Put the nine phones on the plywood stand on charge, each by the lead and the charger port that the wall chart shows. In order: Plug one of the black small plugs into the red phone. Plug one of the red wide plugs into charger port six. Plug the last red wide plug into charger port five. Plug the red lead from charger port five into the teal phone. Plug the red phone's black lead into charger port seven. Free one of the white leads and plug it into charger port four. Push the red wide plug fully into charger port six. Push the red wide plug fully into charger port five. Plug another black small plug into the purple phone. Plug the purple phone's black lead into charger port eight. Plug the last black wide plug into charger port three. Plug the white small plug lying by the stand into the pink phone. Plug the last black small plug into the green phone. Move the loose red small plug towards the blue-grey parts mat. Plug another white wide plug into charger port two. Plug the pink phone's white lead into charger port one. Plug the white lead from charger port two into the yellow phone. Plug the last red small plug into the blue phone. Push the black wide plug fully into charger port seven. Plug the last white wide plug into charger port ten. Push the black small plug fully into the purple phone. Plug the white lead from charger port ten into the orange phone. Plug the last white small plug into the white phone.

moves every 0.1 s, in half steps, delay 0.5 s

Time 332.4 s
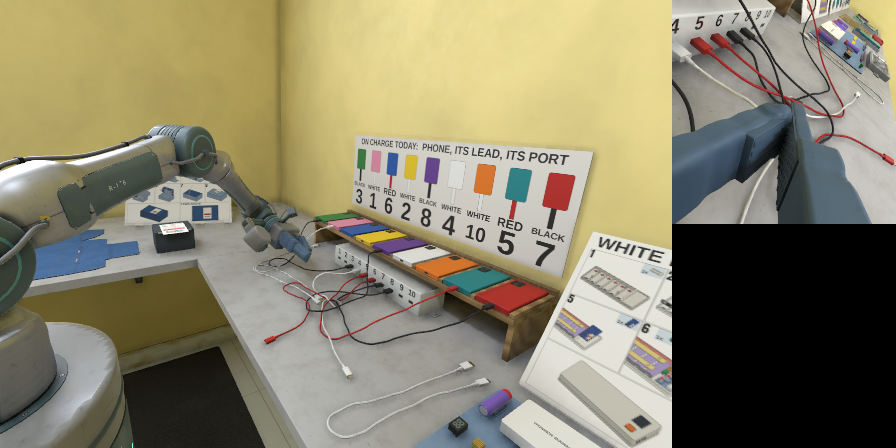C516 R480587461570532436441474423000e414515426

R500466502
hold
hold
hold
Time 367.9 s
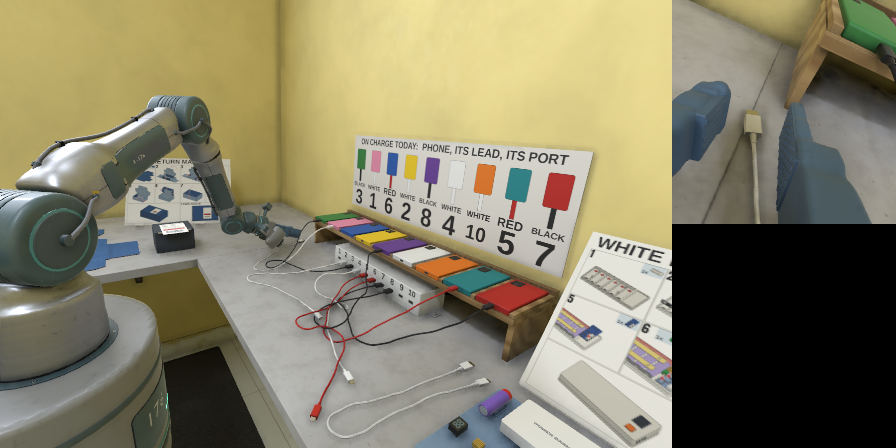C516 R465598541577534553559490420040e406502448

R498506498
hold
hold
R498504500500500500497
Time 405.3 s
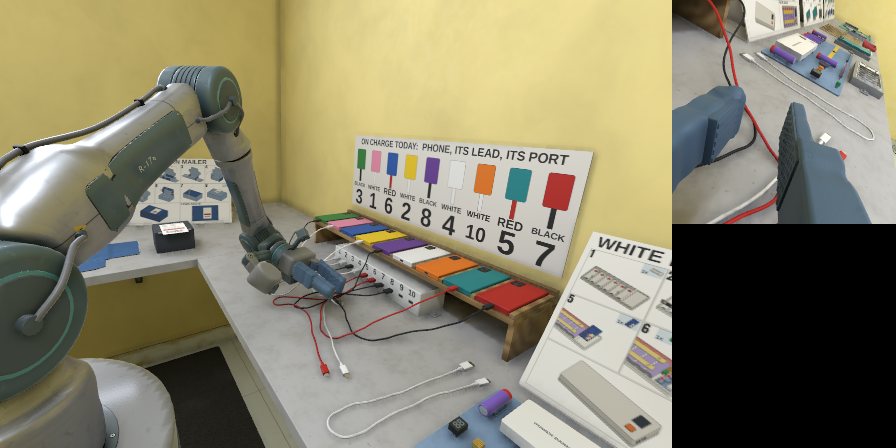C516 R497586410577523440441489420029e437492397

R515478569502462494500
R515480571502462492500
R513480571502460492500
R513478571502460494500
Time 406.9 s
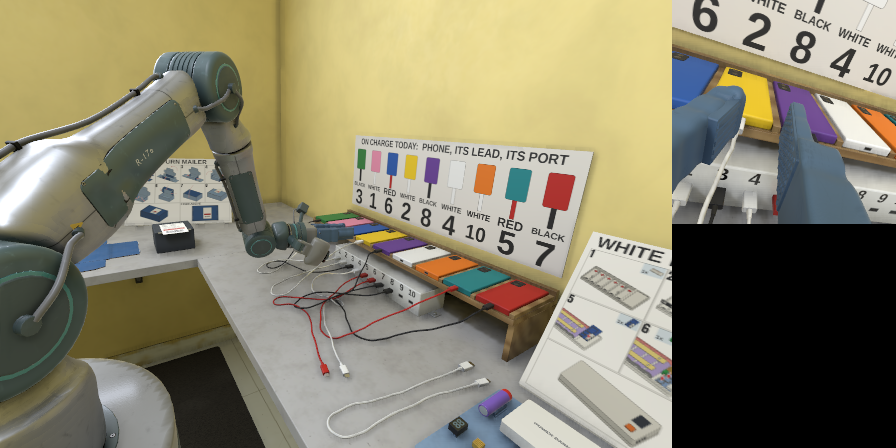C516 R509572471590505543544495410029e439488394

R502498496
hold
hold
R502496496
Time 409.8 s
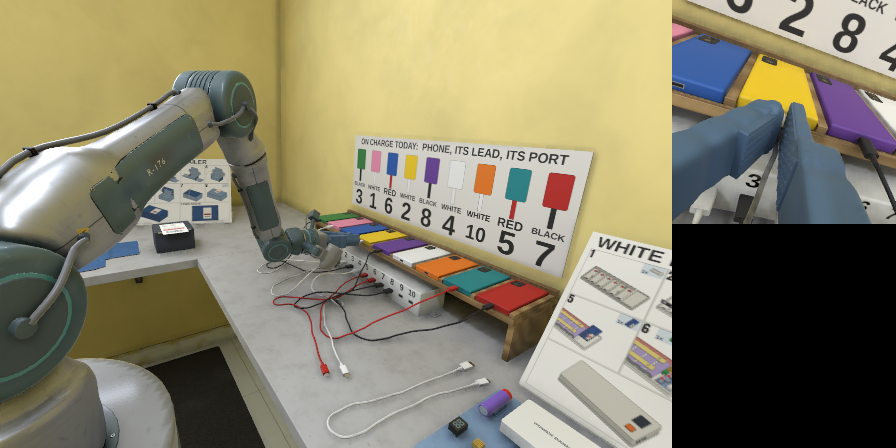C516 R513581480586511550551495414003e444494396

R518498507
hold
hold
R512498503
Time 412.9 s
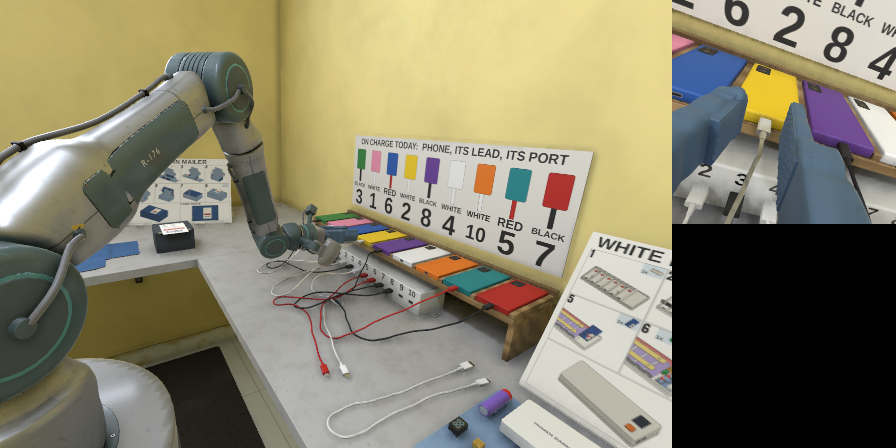C516 R511576476585511552553495415028e443488393

R485508425498538504500
R485510427498540504500
R485510427498542504500
R483510427498542504500
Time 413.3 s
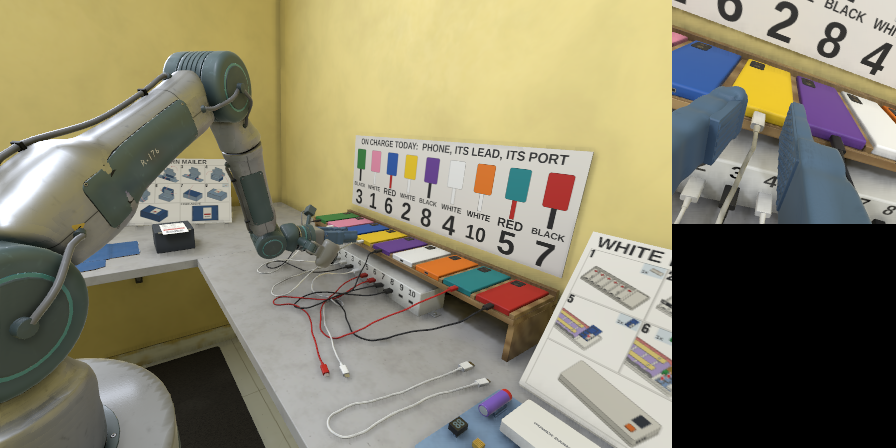C516 R510576472587512548549494413033e442488393

R483510427496540504500
R483510427498540504500
R483508427498542504500
R481508427500542504500
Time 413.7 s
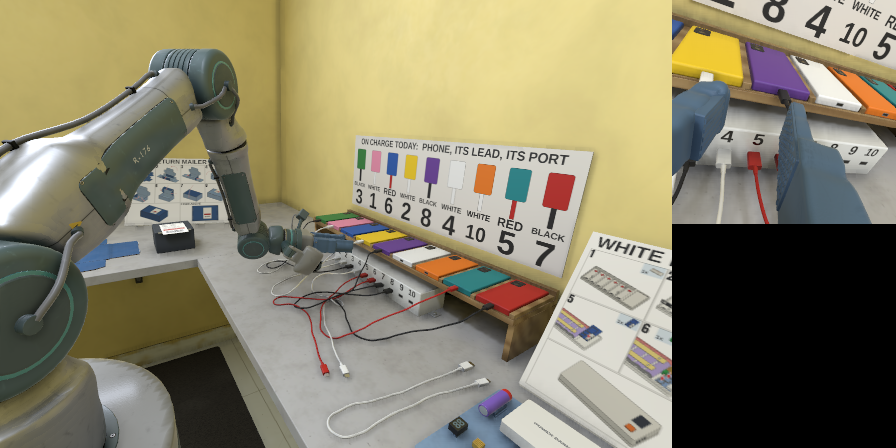C516 R507579457596515524526494404040e437487394

R481508427500540504500
R481510427500540504500
R481510427500542504500
R481510427500542506500
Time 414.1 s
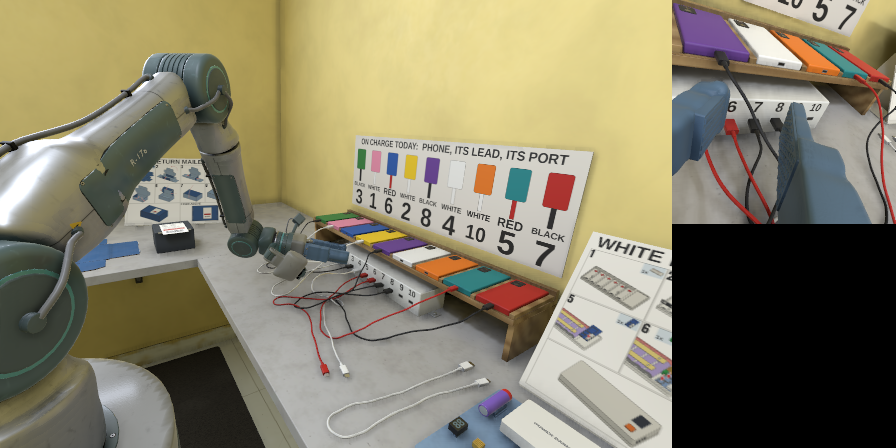C516 R504581443598518497498492400040e433489396

R479510427500540506500
R479508427500540504500
R479508429502542504500
R479508429502542504500
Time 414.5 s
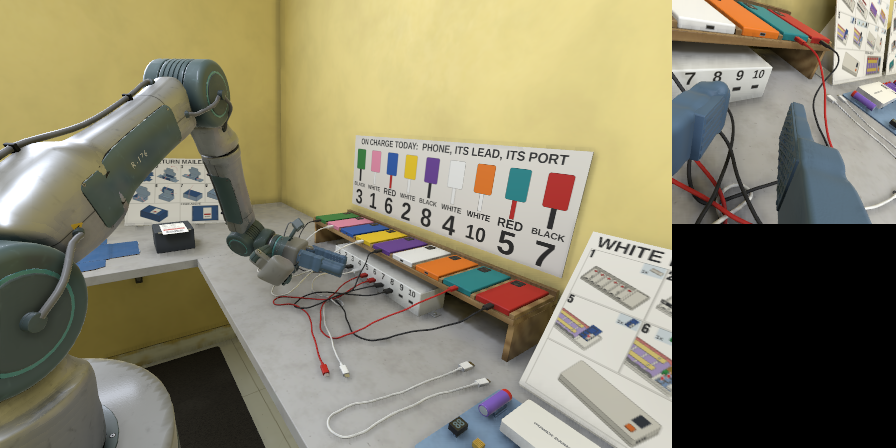C516 R501584428593521470471491405040e433490397

R477510429502540504500
R477510431502540504500
R477510431502540504500
R477510431502540504500
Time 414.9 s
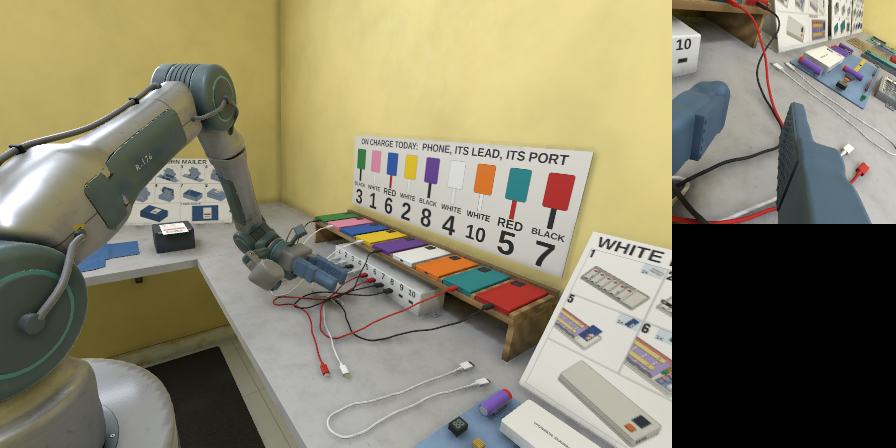C516 R497586414580524445446489416040e435492397

R477510431504540504500
R479514433504540504500
R483518435504538502500
R486526443502532502500
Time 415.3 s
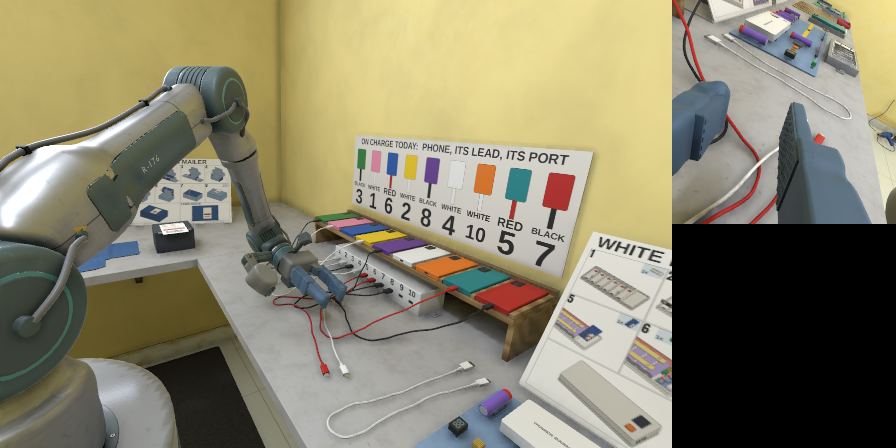C516 R493589400561527425425489435040e440493397

R492530454502526502500
R497520470
R499506488502506500500
hold
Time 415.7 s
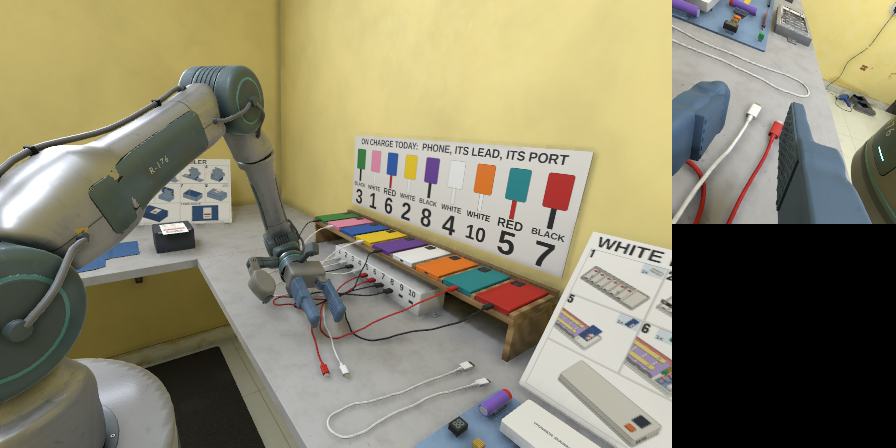C516 R489592387537530412410487457040e447493395

hold
R515514471500500500476
R528530449
R524532455
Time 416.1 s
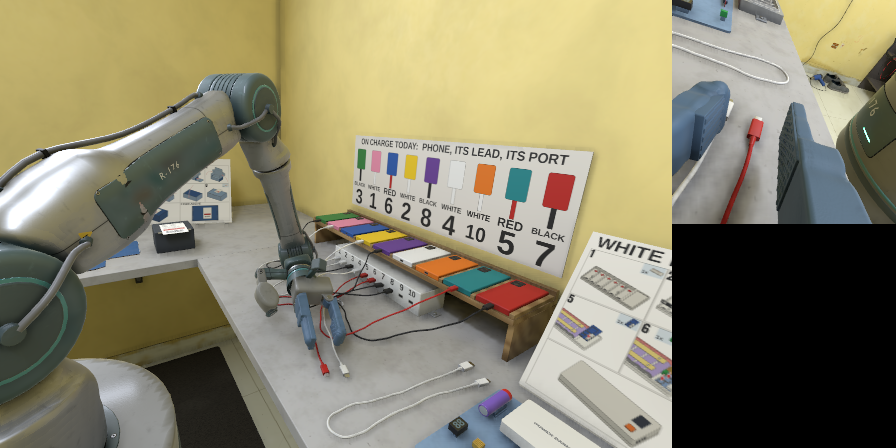C516 R488597379524531408405487471040e454495393

R507522482
R498512498
R498508500
R500506498
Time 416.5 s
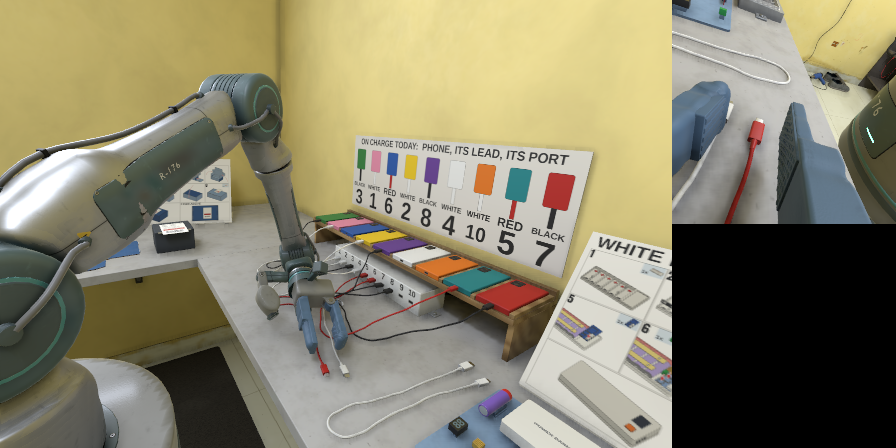C516 R489599375523531408405487472034e455495393

R500506498
hold
hold
R500506498
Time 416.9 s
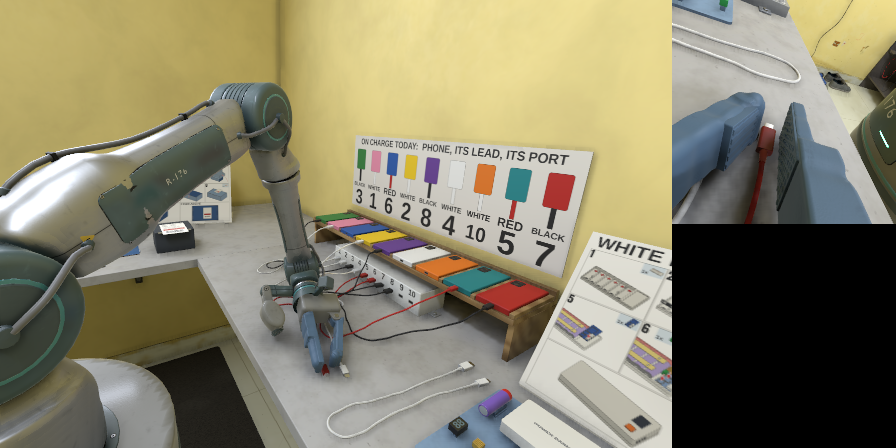C516 R492604372523531408405487472016e459499393

R502506496500500502494
R502506496
hold
hold
hold
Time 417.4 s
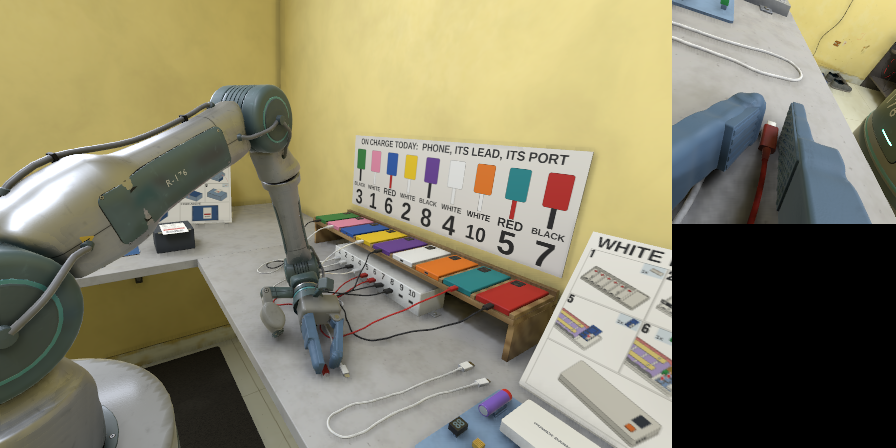C516 R492604372523531408405487472015e459499393

R494498496
R494490496
R496480496
R498472498
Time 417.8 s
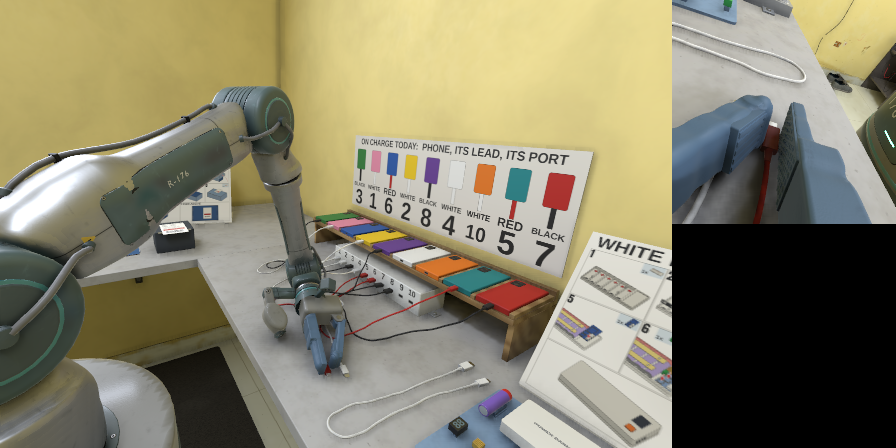C516 R493605372524531408405488472011e460500393

R498480498
hold
hold
hold
hold
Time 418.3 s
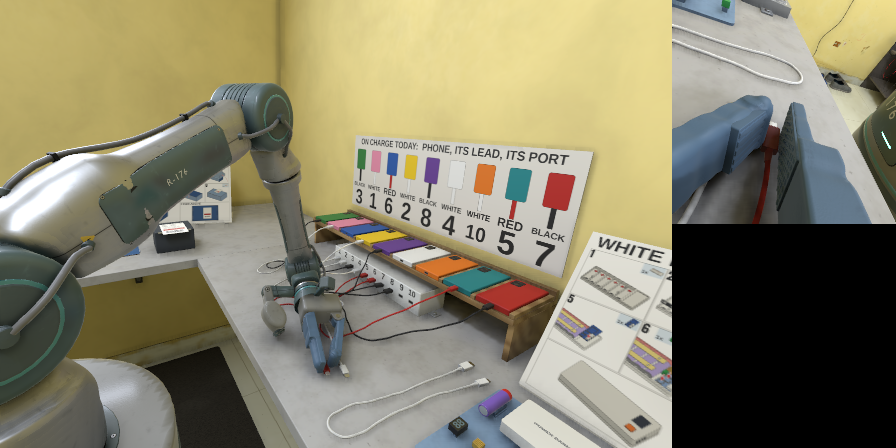C516 R492603372523531408405487472010e459498393

R505486474500500500497
R512474448502502500497
R521472419502504500500
R526476405500504500497
R528478397500504500497
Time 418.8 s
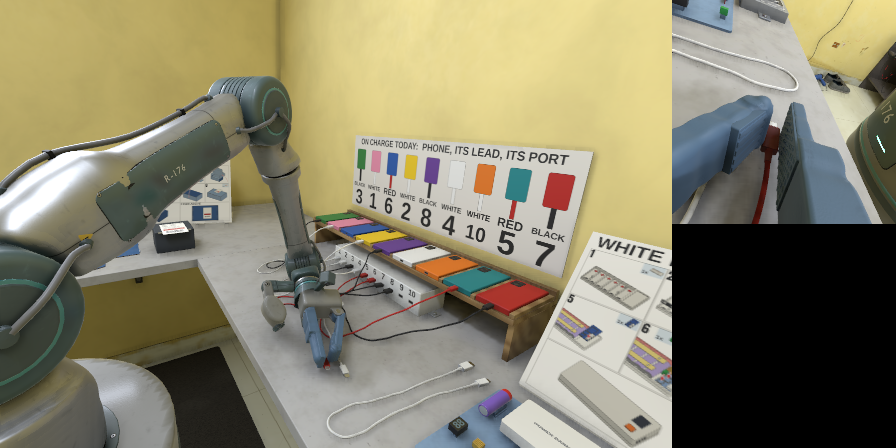C516 R492601372523531408405486472010e459496392

R526478397500504500500
R526480401
R522482411
R512488444
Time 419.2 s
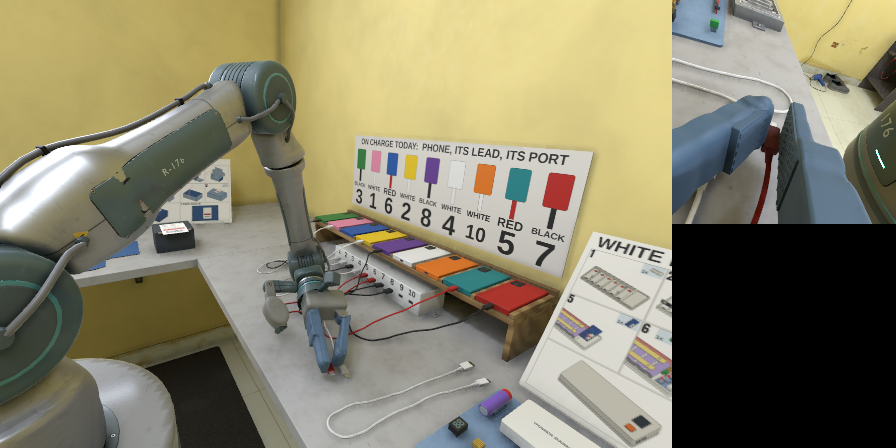C516 R495597363522532408405487473010e462491387

R503494478
hold
hold
hold
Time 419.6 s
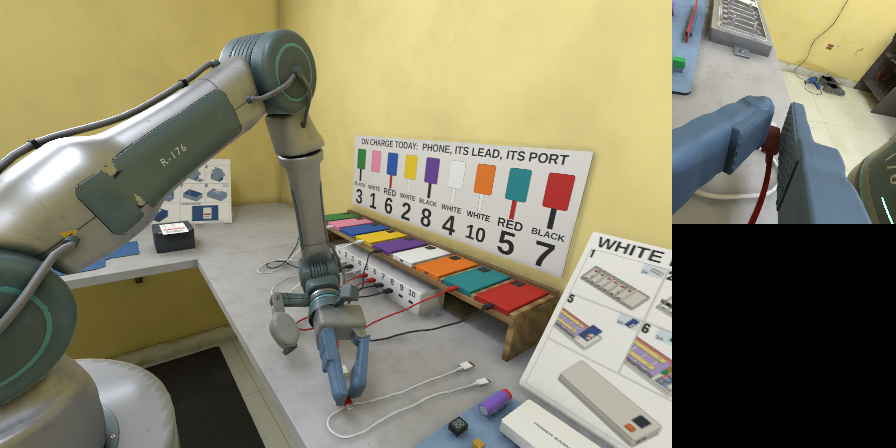C516 R501594342519532407404486475010e470484376

hold
R500498498
hold
R500500496
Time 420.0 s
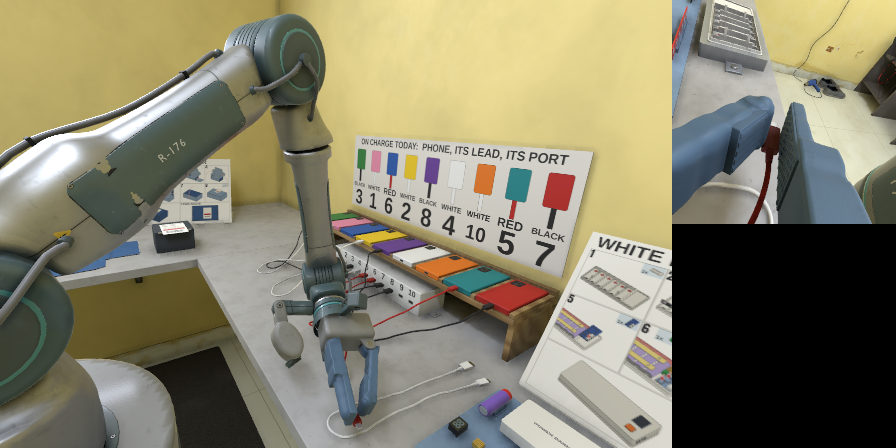C516 R503592335519532407404486475010e472481373

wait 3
R481476515500492500500
R462454534500482498500
R446446552500472498500
R441452562500468500500
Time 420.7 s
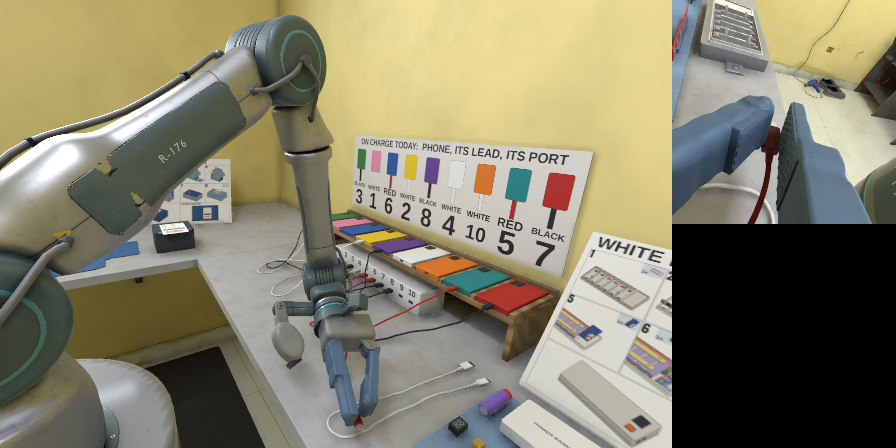C516 R503593335519532407404486475010e472482373

R441458570500466500500
R441464576500466500500
R442470582500466500500
R442474588500464502500
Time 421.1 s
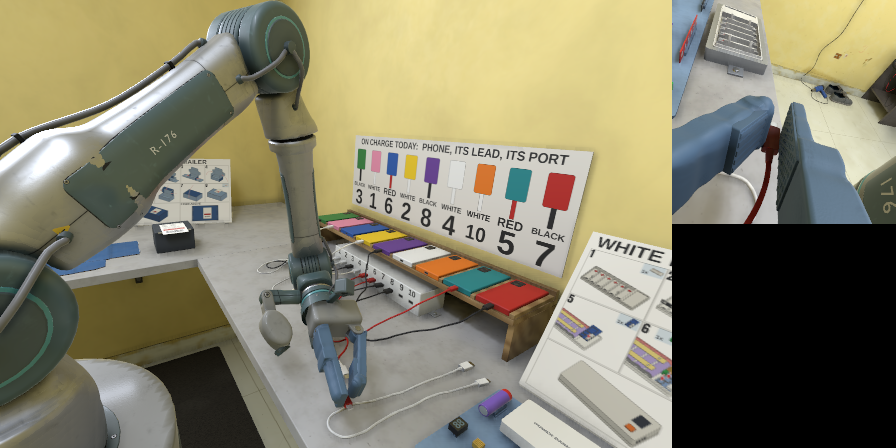C516 R498587340528532409406487467010e466478374

R444478592500464502500
R444482594500462500500
R448488596500462500500
R448492598500462500500
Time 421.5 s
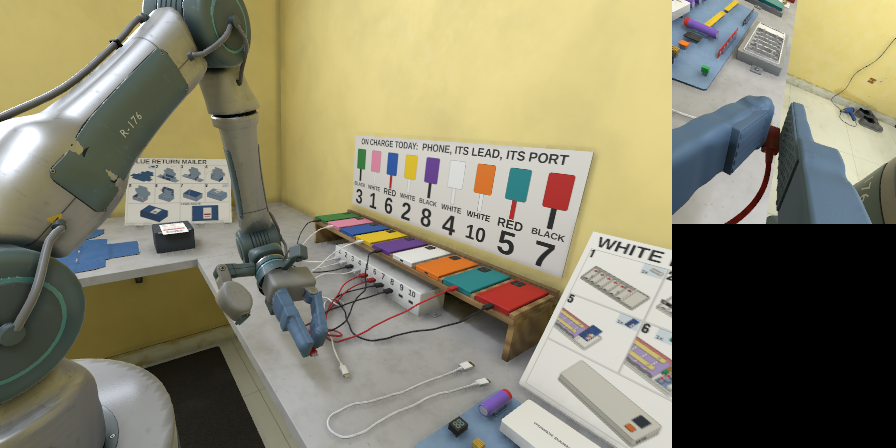C516 R486579355549532419418487445010e446470377

R450496600500462500500
R450498600500462500500
R454498600500462500500
R455498604502460500500
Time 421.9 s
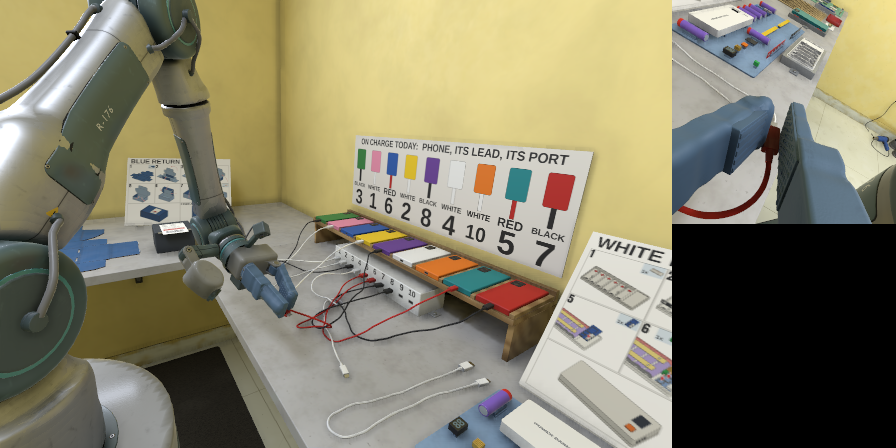C516 R474575374569532435436487425010e428467379

R457500604502460500500
R461500606500460500500
R467500607500460500500
R471498609500460500500
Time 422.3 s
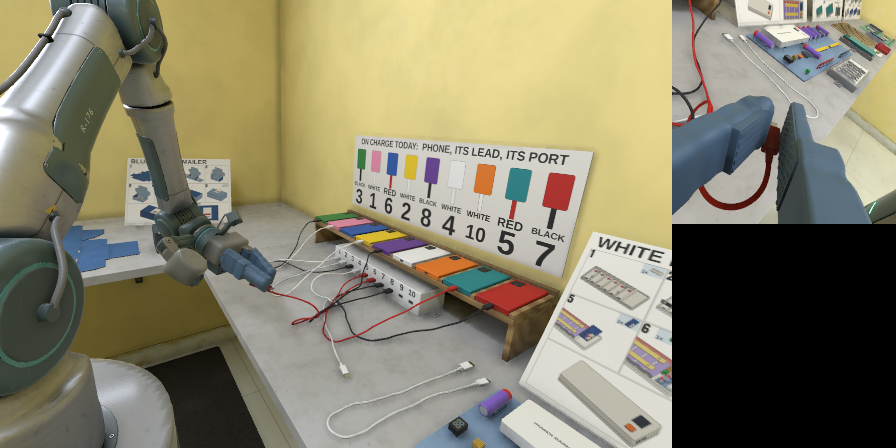C516 R464574394584532456458486410010e414469381

R475498611502460500500
R483498613502460500500
R491500612500460502500
R501500612500460502500
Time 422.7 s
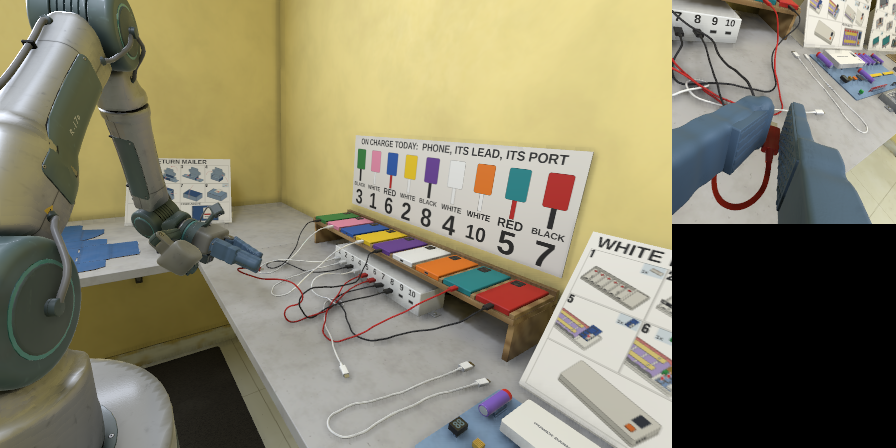C516 R455574416593532481484486402010e405471383

R511498613500460500500
R523498609502462500500
R536498604502466500500
R540498590500470500500
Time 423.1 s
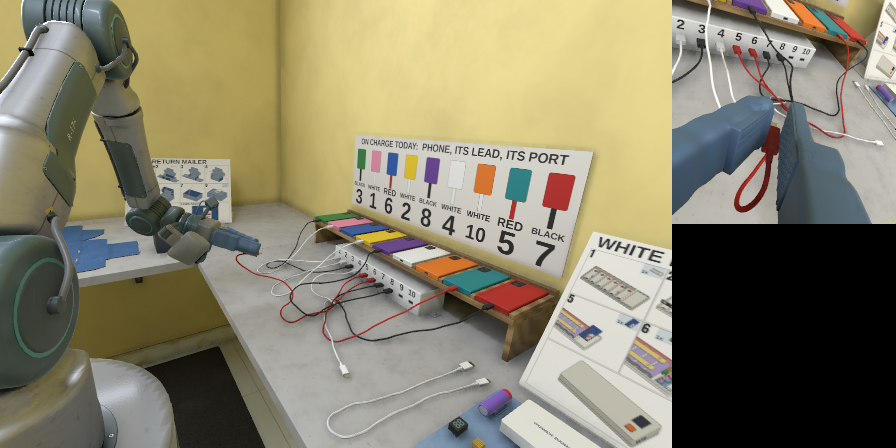C516 R450574439595532506511487402010e401474384

R530500555500480500500
R513498521
hold
hold
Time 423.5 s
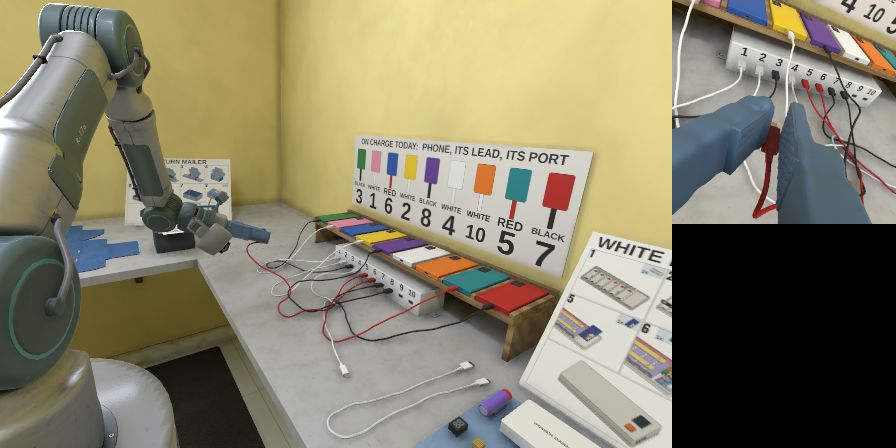C516 R453575462590532531536487408010e404476387

hold
hold
hold
R502498498
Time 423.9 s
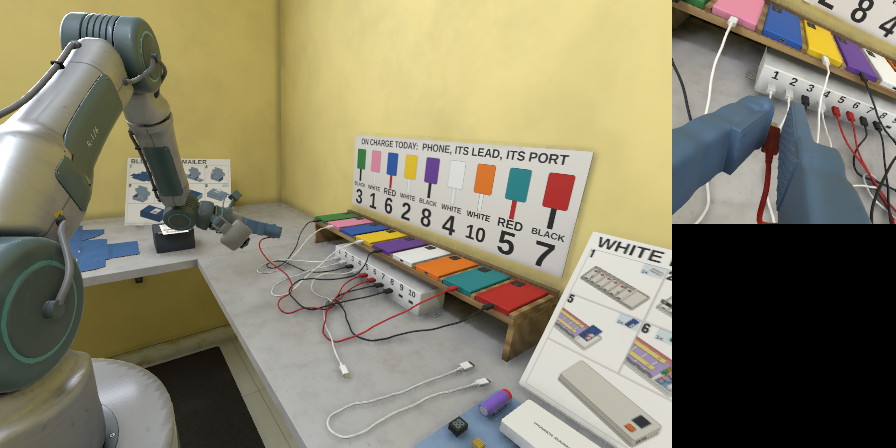C516 R457575472586532540546487412010e409478389

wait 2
R498496498
R500494500
R515482515
R535474532
